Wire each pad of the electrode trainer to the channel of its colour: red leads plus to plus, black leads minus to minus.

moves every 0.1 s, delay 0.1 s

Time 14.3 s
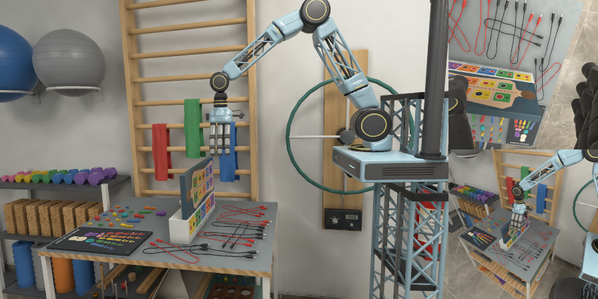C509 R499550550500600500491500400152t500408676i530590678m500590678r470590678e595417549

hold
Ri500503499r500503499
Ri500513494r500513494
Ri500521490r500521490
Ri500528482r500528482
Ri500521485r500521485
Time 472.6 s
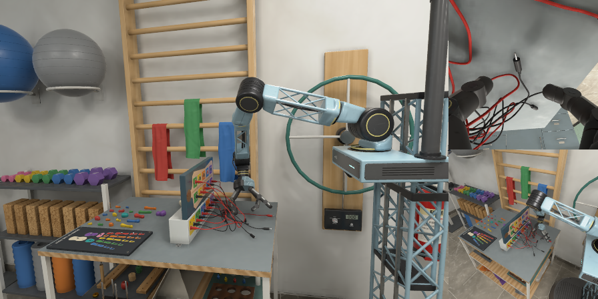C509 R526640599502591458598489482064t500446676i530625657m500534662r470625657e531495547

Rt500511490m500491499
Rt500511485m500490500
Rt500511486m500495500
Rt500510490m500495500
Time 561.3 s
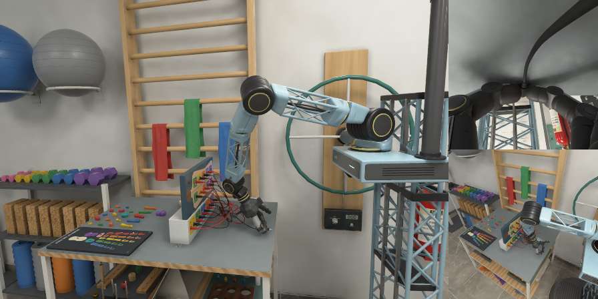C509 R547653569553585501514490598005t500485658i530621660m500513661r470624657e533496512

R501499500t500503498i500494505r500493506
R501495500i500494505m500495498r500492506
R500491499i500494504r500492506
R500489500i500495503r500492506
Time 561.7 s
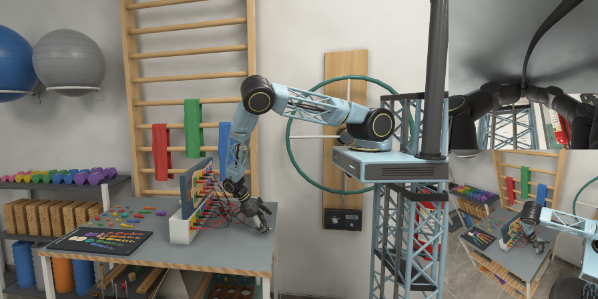C509 R547652569553585501514489598005t500485658i530614666m500513660r470615665e533495511

R500490500t500502499i500499501m500497499r500492505
Ri500497502r500494504
Ri500498501r500497501
Ri500501499r500501500
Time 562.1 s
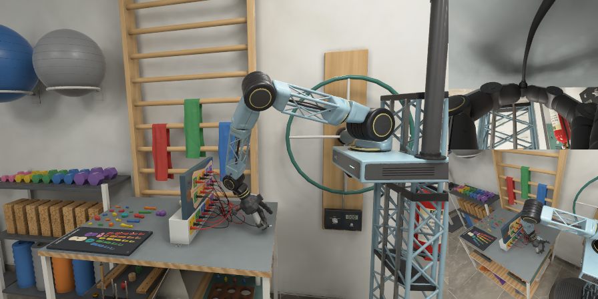C509 R547649569553585501514490598005t500485658i530611668m500513660r470608670e534493511

Ri500501499r500502499
R500499500t500503499m500496498r500503498
R501494502t500505498i500498501m500492496r500500499
R503486505t500508496i500495503m500488493r500496502
R505474510i500493504m500487493r500492505
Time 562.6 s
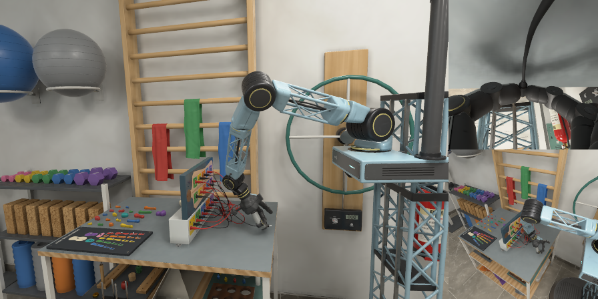C509 R548648570553585501514490598004t500485658i530610668m500513660r470609668e534491511

R507465515t500509495i500492505r500493504
R509461522500500499500i500492505r500492504e509475502
R510463528500499499500t500510494i500493504m500484491r500493504e507485495
R510465533501498499500t500512493m500482489r500494503e505489498
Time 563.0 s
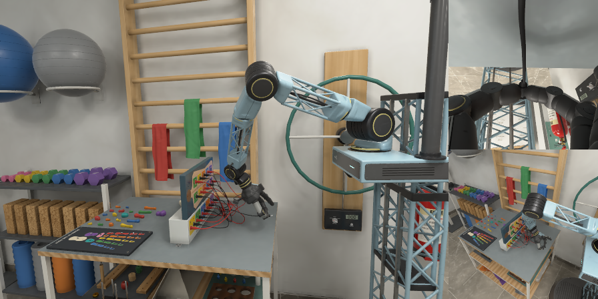C509 R550636575553585501514490598004t500485658i530602673m500513660r470601673e537482513

R510467536501498499500i500498501m500481488r500497502e504486507
R510470539500498499500t500513492i500499500m500480487e503486514
R510472540500498499500m500479487r500501499e500496508
R510475541500497499500t500514491i500499500e499500508
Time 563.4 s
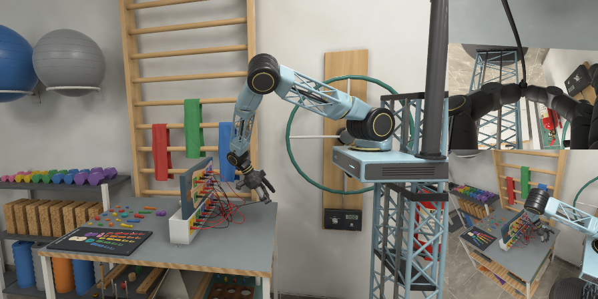C509 R555621591553585502512490599004t500485658i530598675m500513660r470596676e539476516

R509476541m500478486e499497514
R509480540500498500500t500515490i500501500m500477485e499495520
R508483536t500514491i500499500m500479486e499495519
R505488525t500512492i500498501m500481488r500498501e500496514
